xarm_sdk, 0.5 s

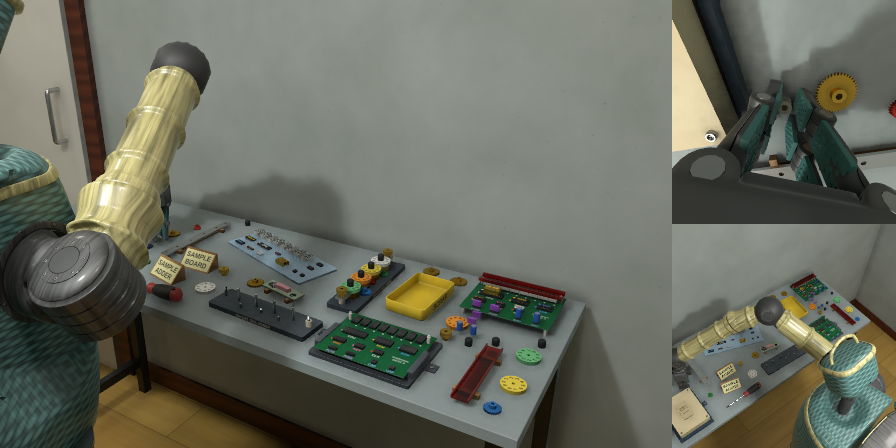R 733 281 27, 0 0 -100, 85 -53 0, 15. Base. Camera -483 -908 715, 82 43 -38, 46 -89 0
arm.set_servo_cartesian([733.3, 281.3, 27.2, 180.0, -0.3, 58.1])
arm.set_gripper_position(117)
base.move(0.0, 0.0, 0.0)

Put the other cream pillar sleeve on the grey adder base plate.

arm.set_servo_cartesian([732.9, 280.6, 24.6, 179.9, -0.4, 58.2])
arm.set_gripper_position(3)
base.move(0.2, 0.0, 0.0)
